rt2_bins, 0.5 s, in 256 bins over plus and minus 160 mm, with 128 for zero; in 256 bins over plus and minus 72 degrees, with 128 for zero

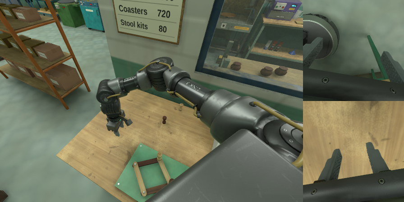R 542 -92 122, 0 0 -100, -69 73 0, 47. L 331 451 163, 0 0 -100, 99 13 0, 110. Base. Camera 118 -41 766, 59 -36 -72, -52 -85 0

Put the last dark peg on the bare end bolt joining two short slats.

0 120 51 122 128 128 197 145 128 128 128 128 128 128 0 128 128 128
